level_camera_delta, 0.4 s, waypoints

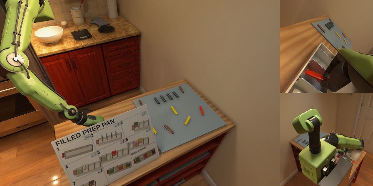R -231 768 497, 9 98 -15, 90 -1 43, 0, tips 15 36 124, 16 57 125, 7 44 68, -10 41 60. Base. Camera 830, -1 69 72, 100 1 0

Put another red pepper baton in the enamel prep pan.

R500517501495500498499t500504499i500495498m500500500r500500500 B500500500
